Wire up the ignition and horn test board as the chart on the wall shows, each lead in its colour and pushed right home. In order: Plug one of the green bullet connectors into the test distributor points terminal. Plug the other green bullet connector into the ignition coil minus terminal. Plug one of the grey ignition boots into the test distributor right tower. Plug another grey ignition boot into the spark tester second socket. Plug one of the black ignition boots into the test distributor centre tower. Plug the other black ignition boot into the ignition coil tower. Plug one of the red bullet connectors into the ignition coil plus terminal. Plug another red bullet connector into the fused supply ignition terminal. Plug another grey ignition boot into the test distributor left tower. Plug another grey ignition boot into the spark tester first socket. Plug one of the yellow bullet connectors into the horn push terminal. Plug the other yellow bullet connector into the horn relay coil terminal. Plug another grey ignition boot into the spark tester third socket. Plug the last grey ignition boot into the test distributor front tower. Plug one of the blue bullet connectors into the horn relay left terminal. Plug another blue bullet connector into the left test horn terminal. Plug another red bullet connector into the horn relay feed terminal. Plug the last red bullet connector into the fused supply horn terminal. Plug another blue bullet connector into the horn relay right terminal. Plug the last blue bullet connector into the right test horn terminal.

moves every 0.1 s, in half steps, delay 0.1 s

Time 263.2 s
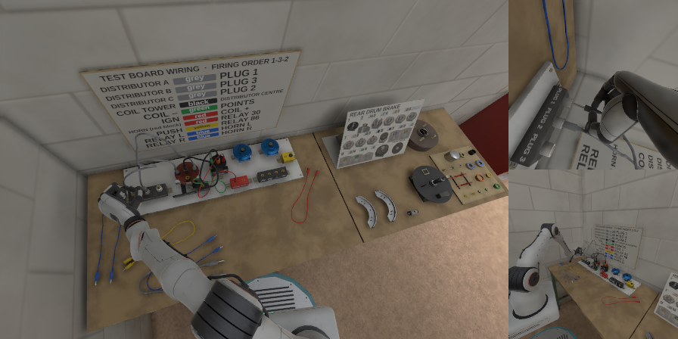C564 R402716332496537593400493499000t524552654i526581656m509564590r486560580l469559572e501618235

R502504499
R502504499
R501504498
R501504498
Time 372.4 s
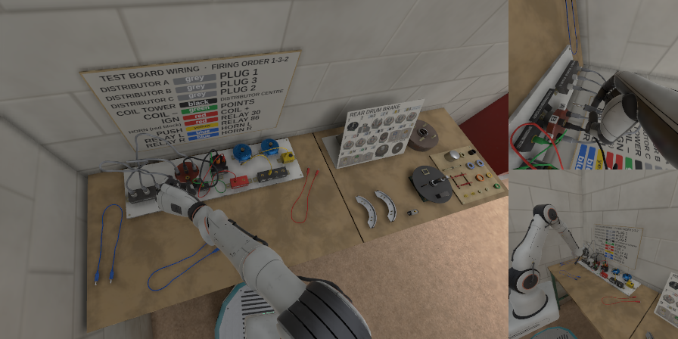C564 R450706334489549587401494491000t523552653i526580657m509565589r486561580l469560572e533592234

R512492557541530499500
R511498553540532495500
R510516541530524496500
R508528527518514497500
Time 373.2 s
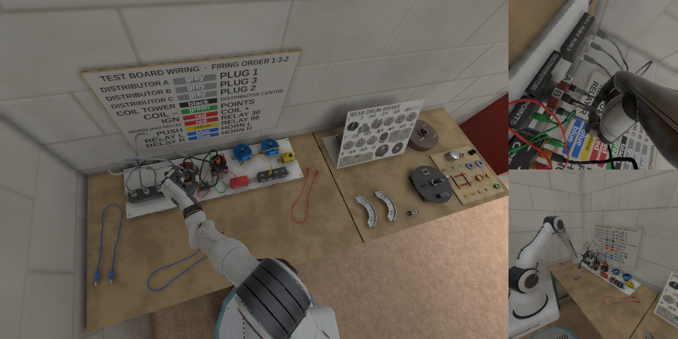C564 R455708349514519597401495516000t524552653i526580656m509565589r486561580l469560572e519606243

hold
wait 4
R504498499499500504500
R504500499498500509500
R504502499497500511500
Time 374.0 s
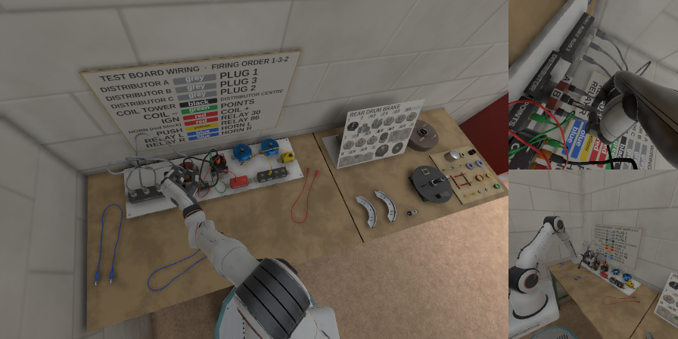C564 R454708349514520597401494515000t524552653i526580656m509565589r486561580l469560572e519606243

R504502499497500511500
R504502499498500509500
R504504499
R502504499
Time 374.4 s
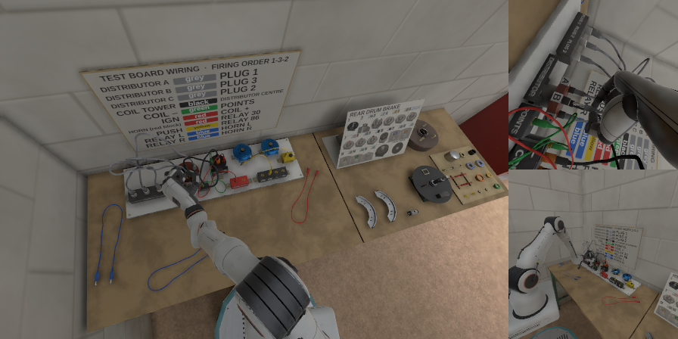C564 R455709349512522597402487515000t524552653i526580656m509565589r486561580l469560572e519607244

R502504499
R502504499t505519492
R504504499
R504502499
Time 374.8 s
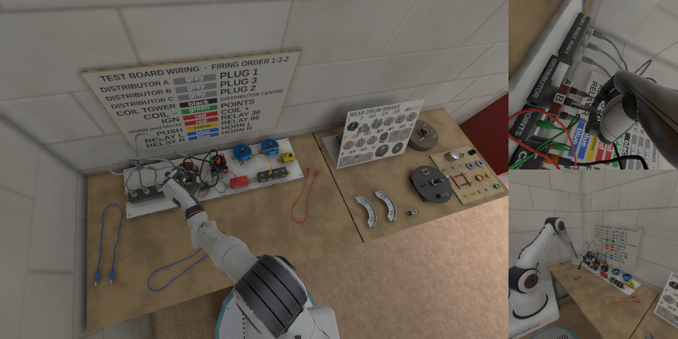C564 R455711350512522597402487515000t524552653i526580656m509565589r486561580l469560572e518608245

R503504497
R501506498
R501508498498500501500t503520490i504480488
R501506498
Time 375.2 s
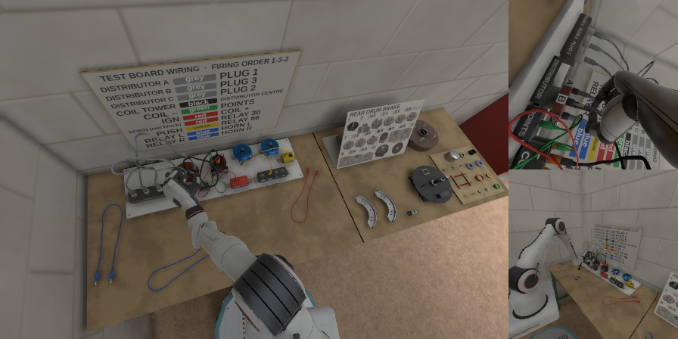C564 R455712350512522597402487515000t524551654i526580656m509565589r486561580l469560572e518609245

R503506497
R503506497
R501496498
R503494497
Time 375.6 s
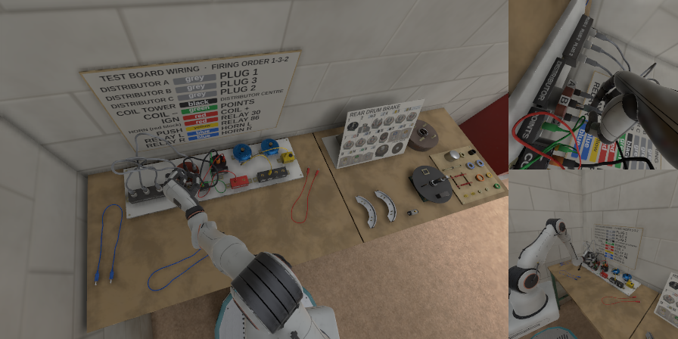C564 R454713350512523597402487515000t524552653i527580657m509565589r486561580l469560572e517610246

hold
hold
R504498499
hold
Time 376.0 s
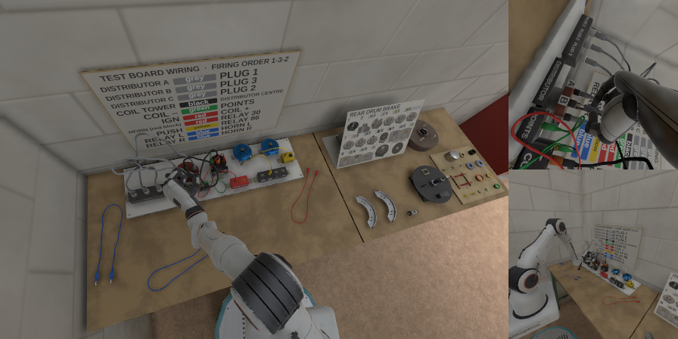C564 R454713350512523597402487515000t524552653i528580657m509565589r486561580l469560572e517609246

R503498497
hold
R505500496
R508504498
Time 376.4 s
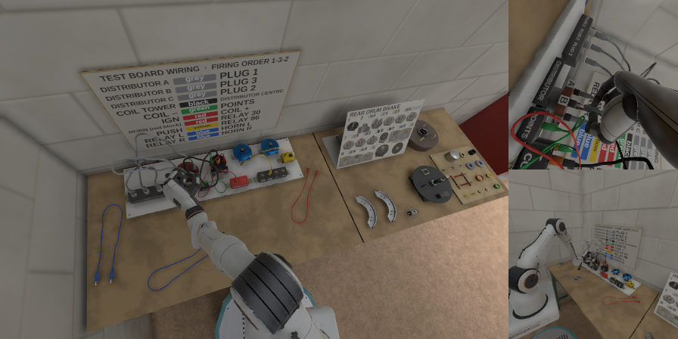C564 R454713350512523597402487515000t524552653i528580657m509565589r486561580l469560572e517609246

R508508498
R506510498
R505512496
R507514496
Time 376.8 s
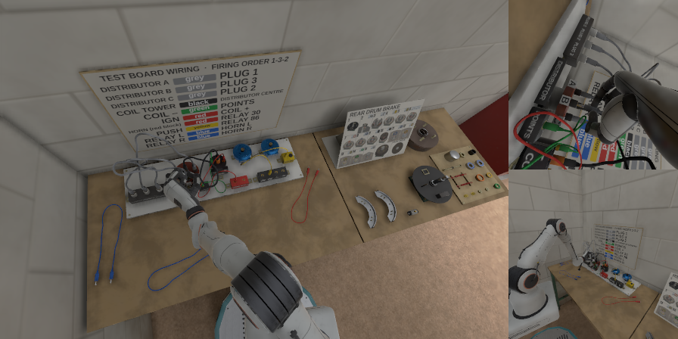C564 R455714350512523597402486515000t524552653i527581657m509565589r486561580l469560572e517610246

R507512496
R508512498
R507514496
R507516496
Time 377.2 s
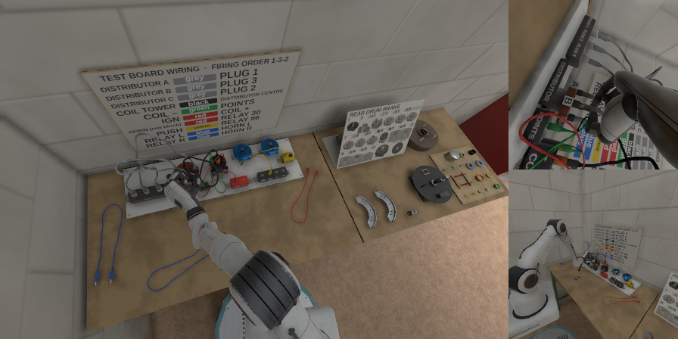C564 R455716350512523597402486515000t523552653i527581657m509565589r486561580l469560572e517611247

R507520496
R507522496
R507524496
R508520498
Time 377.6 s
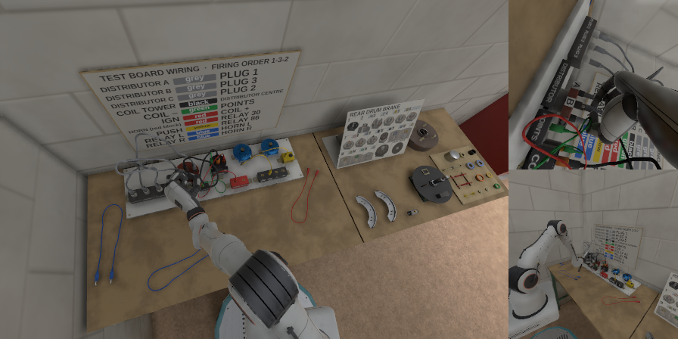C564 R455717350512523597402486515000t522553653i527581657m509565589r486561580l469560572e516612247

R507520496
R507520496
R507520496
R509522495
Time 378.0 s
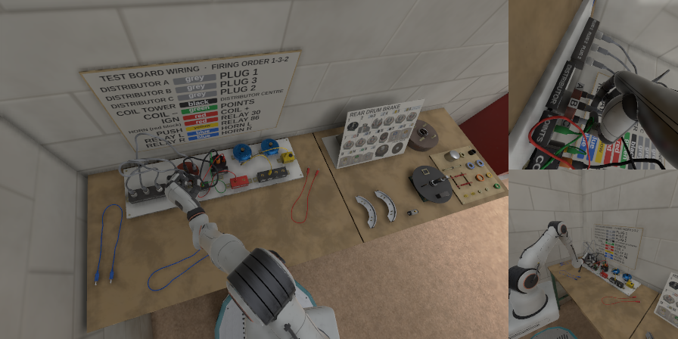C564 R455719350512523597402486515000t522553653i527581657m509565589r486561580l469560572e515614248

R509524495
hold
hold
hold
R507508496499500498500t507516492i502481489m500499502r500500501l501499501
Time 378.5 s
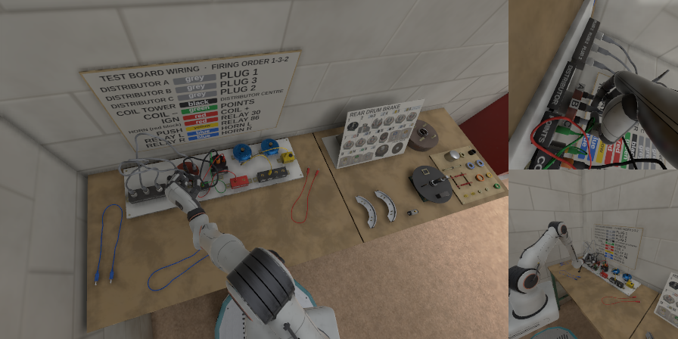C564 R455719350512523597402486515000t520553653i527581657m509565589r486561580l469560572e515614249

R505498496t506507497i501491494m500498507r500499502l501498505
R503496497500500500500t504496500i498502498m500498512r500497509l501497509
Rt502492502i496508500m499501510r500497512l501497510
R502494491494500500500t503492502i498508500m499500509
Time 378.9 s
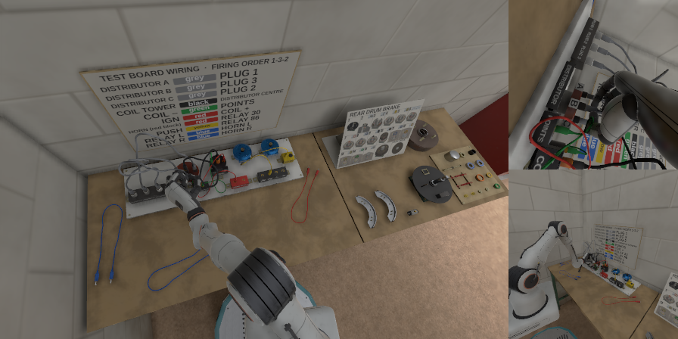C564 R455719350512523597402485515001t523550653i527583656m509562598r486558586l469557579e515614248

R502490485484500502500t501494502i498506501r500500505
R500482477474500503500t501496501i499501500l500500501
R497480468466500504500t499500500r500500501
R495470454458500506500m500500501
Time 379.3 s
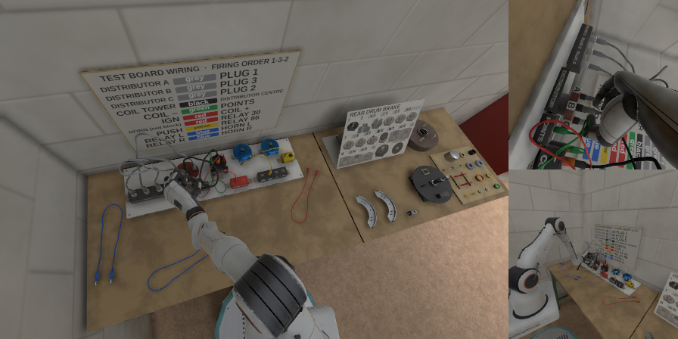C564 R454718346511537592402487517012t525543655i525590657m508562605r486557593l470556584e518608245

R493462440454500507500
R492454427460500507500
R490454422470500504500t500501500
R491458434484500502500
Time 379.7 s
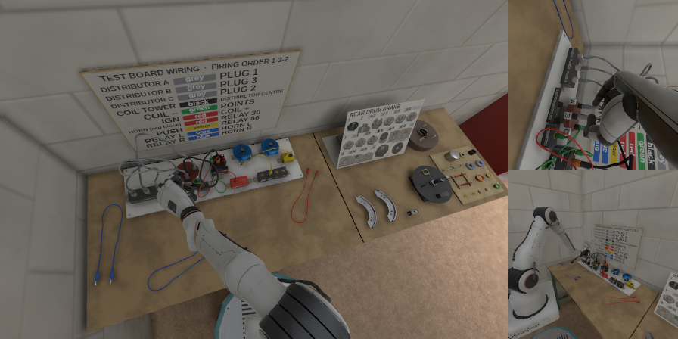C564 R453712332509562578403488521010t524544655i525589657m509562605r486557594l469556584e527594233

R493464448494496500500
R498478455499486496500
R500490456500474494500
R507508465500470492500
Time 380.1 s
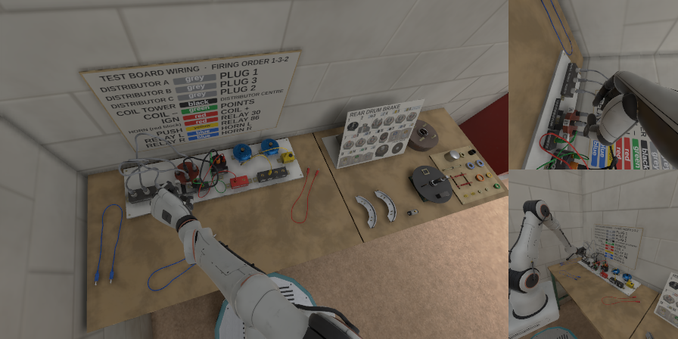C564 R451706320505565576401491514010t524545655i525589657m509562605r486557594l469556584e533588224

R512522476497470490500
R516532483495470489500
R516532485495470489500
R519530486493472490500
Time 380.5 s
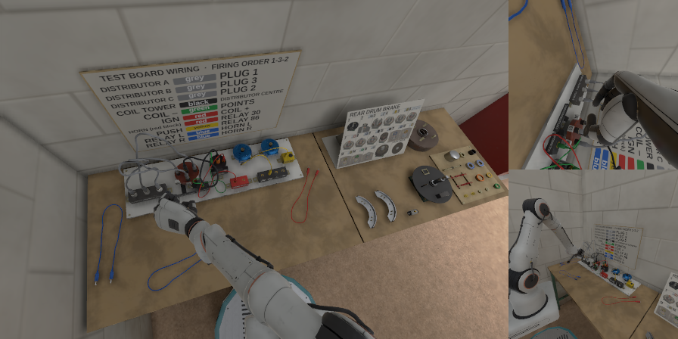C564 R453710314493566575400499491009t524545655i525589657m509562605r486557594l469556584e537586225

R519528486493472491500
R517524487493472491500
R515520485493470490500
R513516486493468490500
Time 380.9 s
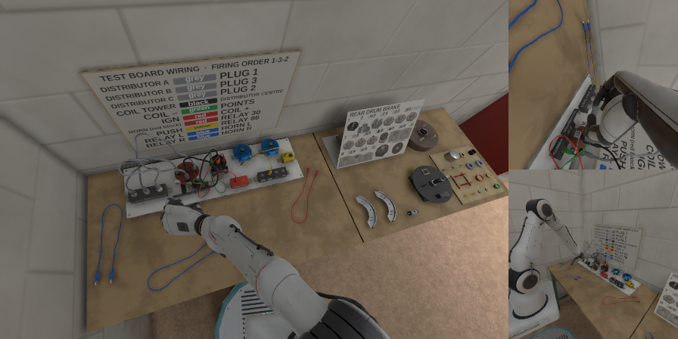C564 R455716311483570570405506471009t524545655i525589657m509562605r486557594l469556584e539587228

R515516485491468490500
R516518483488466489500
R517518480487462485500
R519520478488460480500
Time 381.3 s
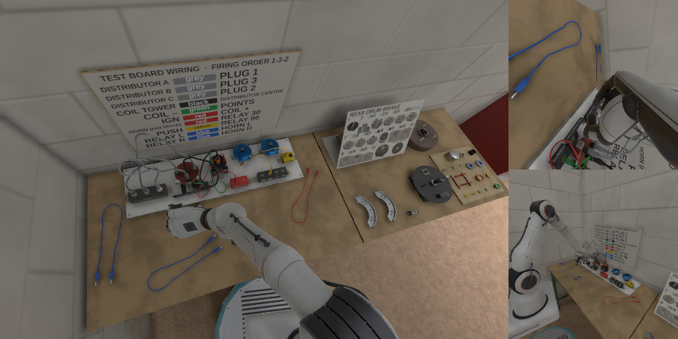C564 R458720307472575560416511447009t524545655i525589657m509562605r486557594l469556584e540588232

R521520477487458477500
R523522477484456471500
R524520476483454470500
R524518474484454467500
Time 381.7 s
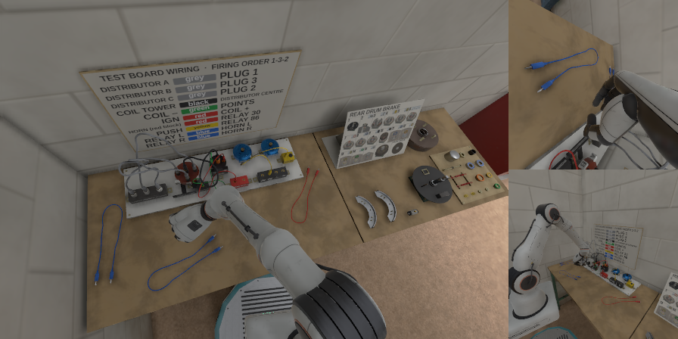C564 R462725302470585543440519422009t524545655i525589657m509562605r486557594l469556584e539592237

R522516475484454465500
R520514476483454463500
R523514477485456461500
R523514479487458460500
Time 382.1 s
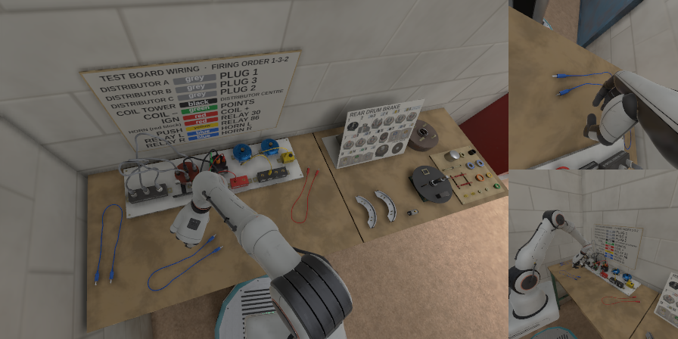C564 R467728296481595525476520405009t524545655i525589657m509562605r486557594l469556584e532598244

R521514477487458460500
R518514474487456460500
R516512470487456460500
R516512470487458460500
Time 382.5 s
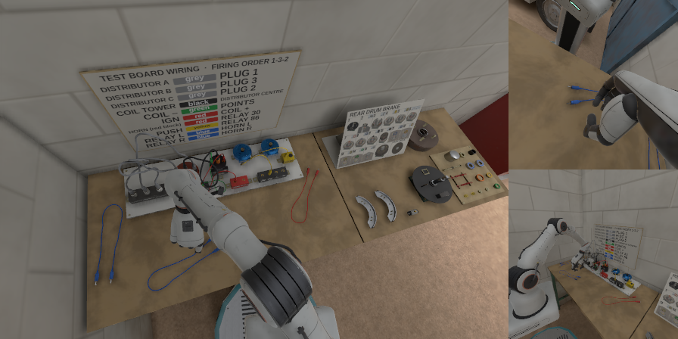C564 R472731291502599513512513402009t524545655i525589657m509562605r486557594l469556584e521609248

R519514472487458460500
R518522476487456460500
R515532481489458462500
R511542488494470473500
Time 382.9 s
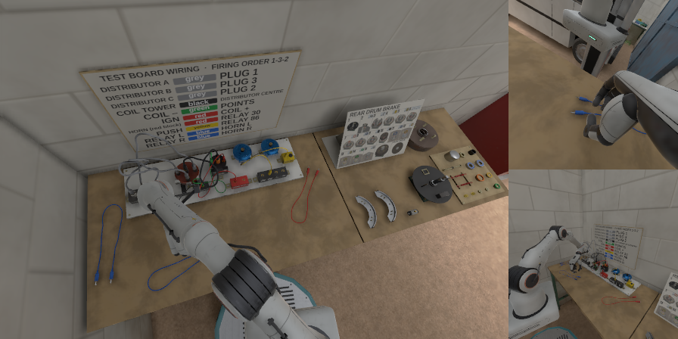C564 R476735285526596508544496410009t524545655i525589657m509562605r486557594l469556584e508622249

R507546494498484486500
R506530498498494494500
hold
hold
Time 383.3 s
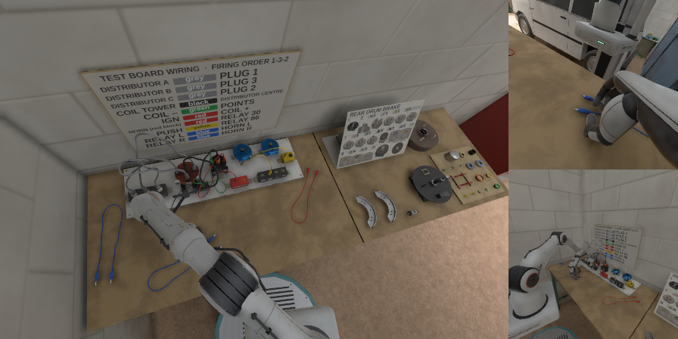C564 R477742285534593509553489416009t524545655i525589657m509562605r486557594l469556584e501633249

R503500497
hold
hold
hold
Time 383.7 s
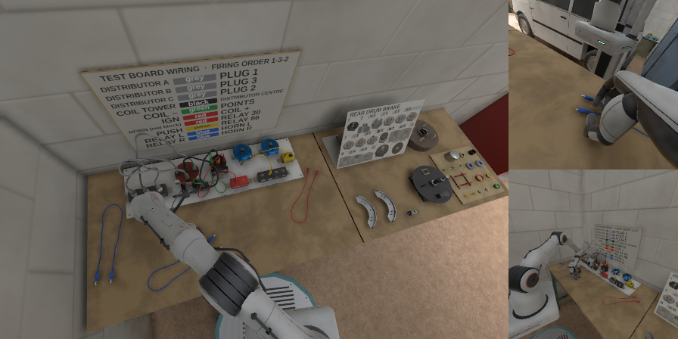C564 R477742285534593509553489416009t524545655i525589657m509562605r486557594l469556584e501633249

R504498499500496500500
R508500500500492500500
R511500501501488502500
R513500502502486501500
R513500501502486499500
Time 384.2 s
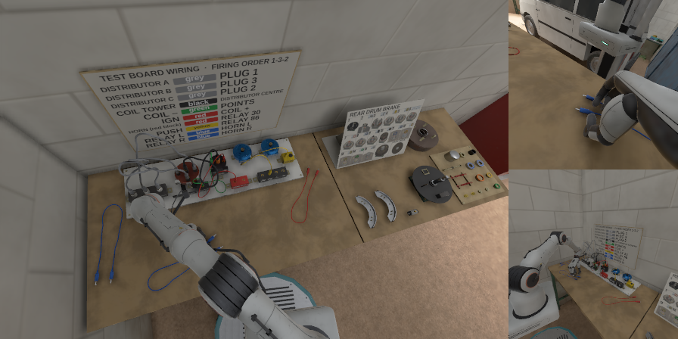C564 R479743285534594511557489419009t524545655i525589657m509562605r486557594l469556584e501632248

R510502499500486500500
R510504499500488500500
R511506501500490500500
R508508500500494500500
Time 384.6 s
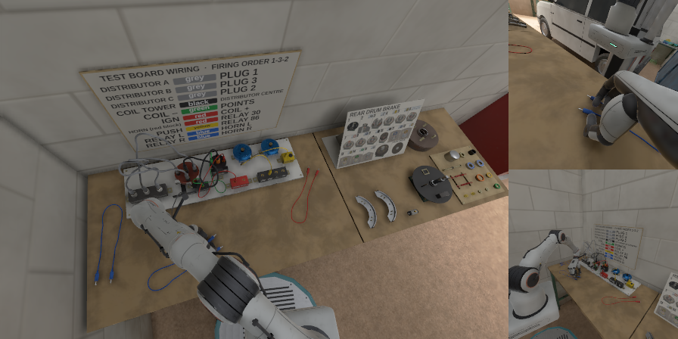C564 R481744286532593515565490425009t524545655i525589657m509562605r486557594l469556584e501630246

R504508499500496500500
R501508498
R501508498
R502508499
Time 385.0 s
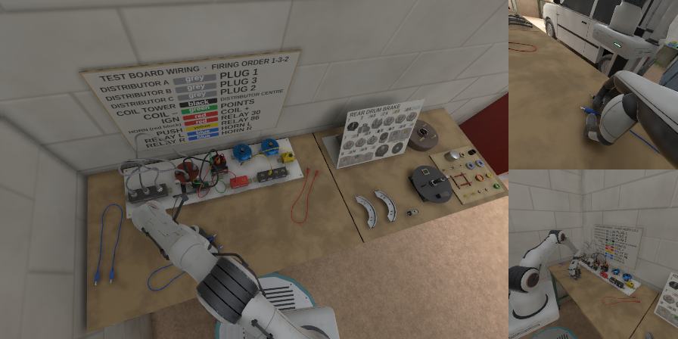C564 R481746286532593516568489427009t524545655i525589657m509562605r486557594l469556584e501630246

R501498498
R503496497t500499501
hold
hold
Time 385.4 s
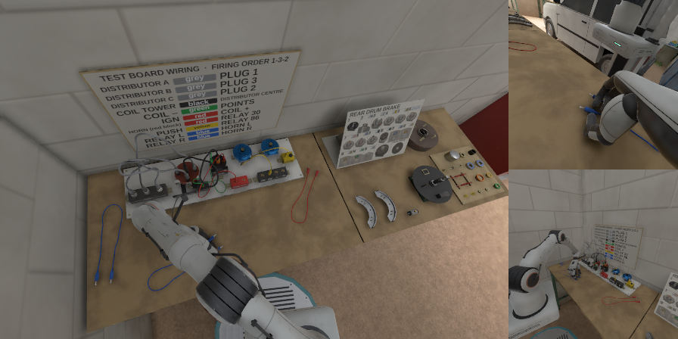C564 R481746286532593516568490427009t524545655i525589657m509562605r486557594l469556584e501630246

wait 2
R502500499
hold
Rt500499500
hold
R504500499
hold
Rt500502500i500497500
R501500498t500504500i500495500
Ri500495500
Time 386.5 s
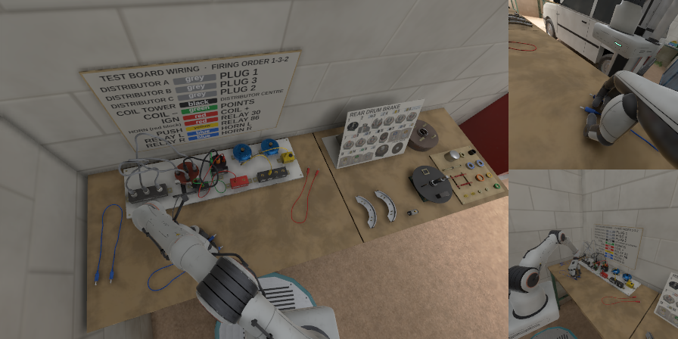C564 R481746286532593516568490427008t524546654i525588657m509562605r486557594l469556584e501630246

Rt500503501i501494500
Ri501494500
Rt500502500i501494499
Rt500503500i501494500
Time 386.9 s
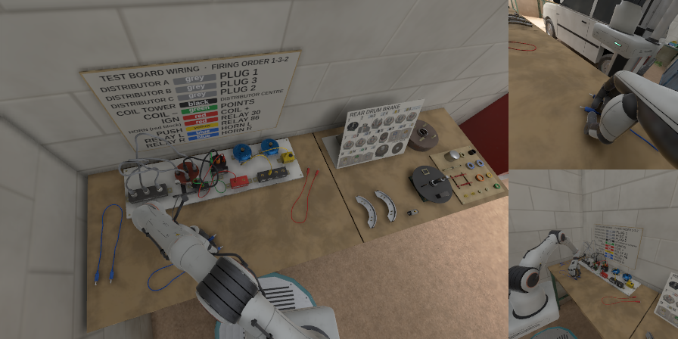C564 R481746286532593516568490427001t525550655i526581657m509562605r486557594l469556584e501630246

Rt499504500i500494500
Rt500499500i500499500
Rt500503498i500496497m500500499r500500499l501500499
Rm500500496r500500497l501500497
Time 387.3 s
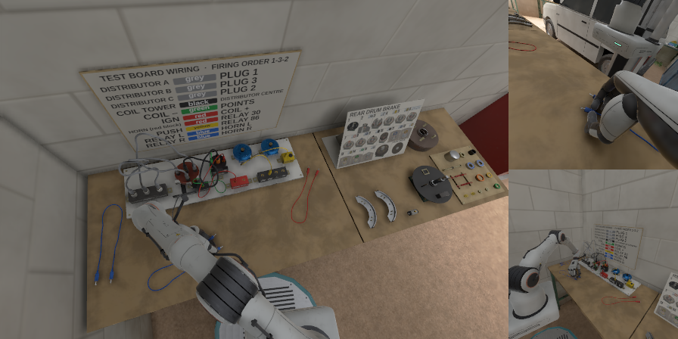C564 R481746286532593516568489427000t525551655i526578657m509562605r486557594l470556584e501630246

Rt500504498r500500496
Rt500504499m500500496l500501497
Ri501496498m500500496r500501497l500501497
Rt501505498i501495498m500500496r500501496l500501497
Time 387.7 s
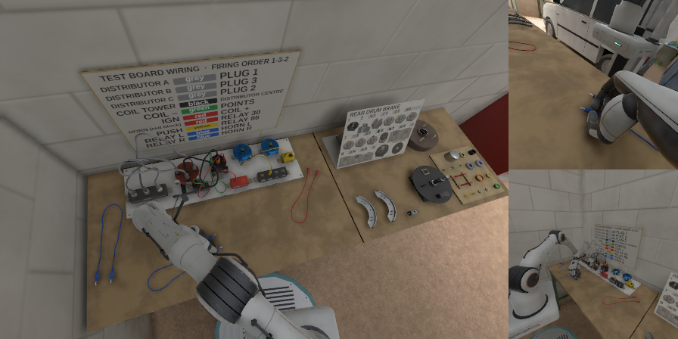C564 R481747286532593516568489427000t525551654i526577656m509562601r486557590l470556581e501630246

R502496499m500500496r500500496l501501497
R504476501m500500496r499501496l501501497
R510452505501504504500t500506498m500500496r499501496l500501497
R527426523500516515500i501494497m500500496r500501496l500501497
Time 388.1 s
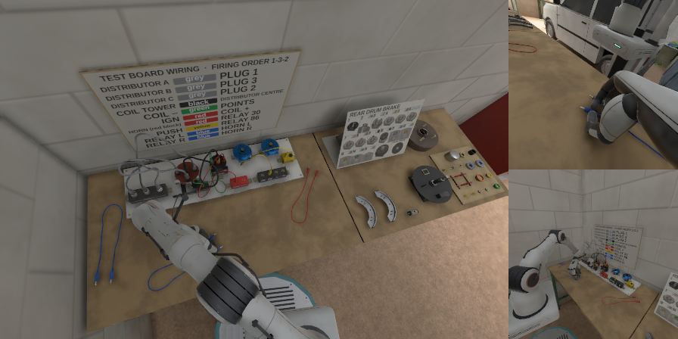C564 R482743286532594516568490427000t525551654i526577657m509562595r486558585l470558577e501629246

R550412544499530525500t500507497i501493496m500500496r500501497l500501497
R573416560499538534500t501508496i502492495m500501496r500501497l500501497
R585430565499542540500t501509496i502491495r499502498
R590452568499542542500i502492496m500501499
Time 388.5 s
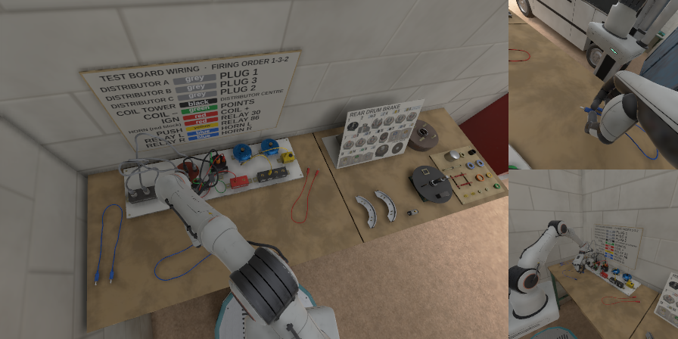C564 R492727296515598511551502414000t525552654i527577657m509563590r486559580l469559573e517613248

R593466569499542542500t501510496i501491495r500502499
R595480569500540544500t501511495i501490494
R594488567501538546500i501489494
R593492565502538545500t501512494
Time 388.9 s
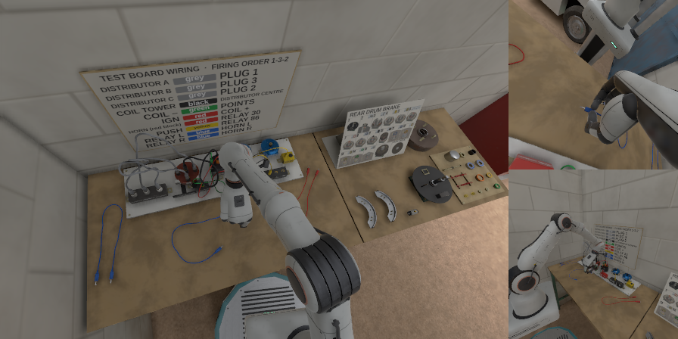C564 R510721311485598510519513403000t525552654i526577657m509564590r486561579l469559572e540602253

R592492565504538545500i502488493
R587494565506538544500m500501499
R585498565508538543500
R586500561513536544500
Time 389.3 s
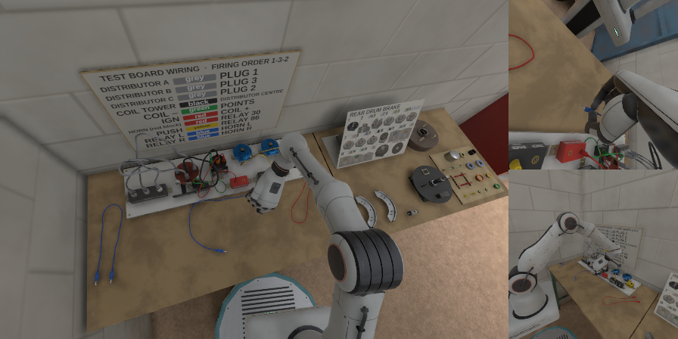C564 R527719327457588521484516402000t525552654i526577657m509564589r486561579l469559572e559602258

R587502556515536544500
R582504555516538543500
R572506554516536543500
R551504554515534546500
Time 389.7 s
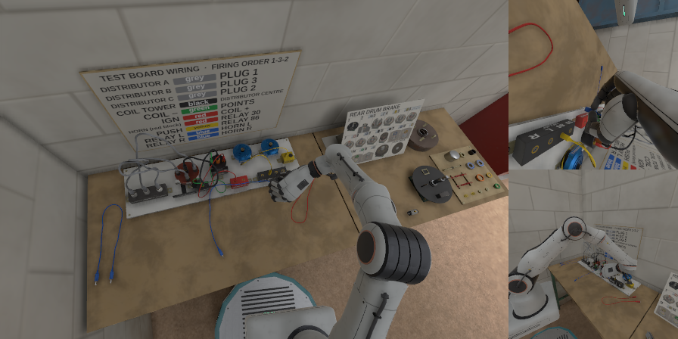C564 R544719341440567543453514413000t525552654i526577657m509564589r486561579l469559572e577607261

R531502558516534548500
R518504562516534548500
R512510563515532546500
R504522549513522532500
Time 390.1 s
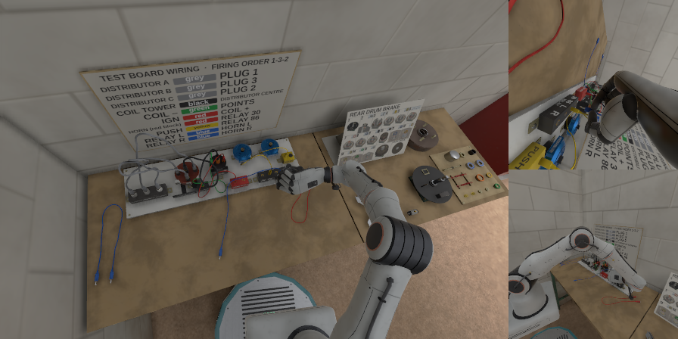C564 R550718356435540564430501429000t525552654i526577657m509564589r486561579l469559572e589617267

R496532530509512516500
R493522512504506507500
R494508500
hold
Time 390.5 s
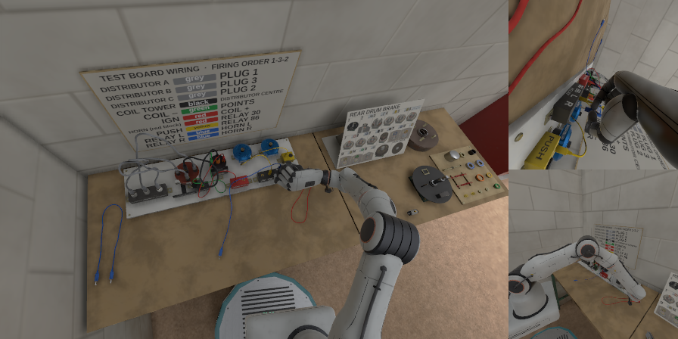C564 R551723363436529572424495435000t525552654i526577657m509564589r486561579l469559572e592627271

Rt501508496i502492495
Rt500505498i501494497
hold
hold
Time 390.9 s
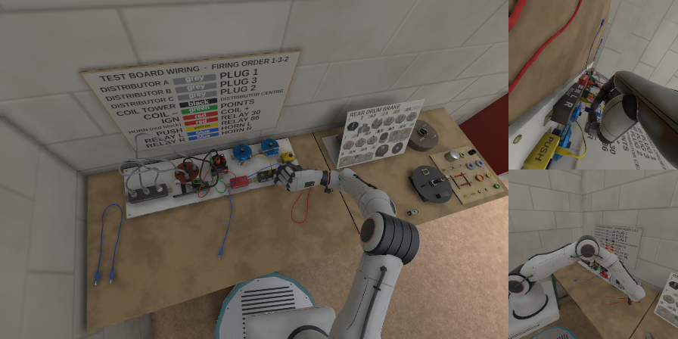C564 R551723363437529572424496435000t525552654i526577657m509564589r486561579l469559572e592627271

hold
hold
R497498497
hold
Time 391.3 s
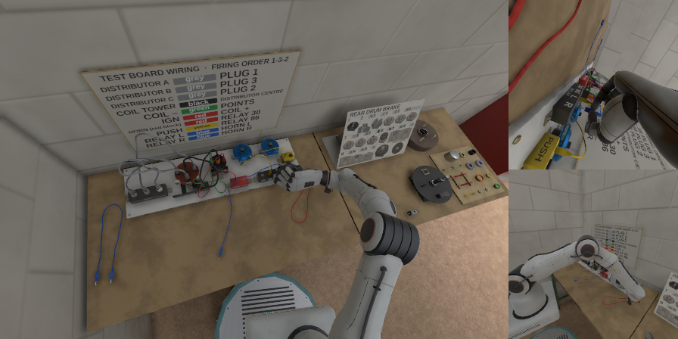C564 R550723363437529572424496435000t524552654i526577657m509564589r486561579l469559572e592627271

hold
hold
hold
R498502499498500501500
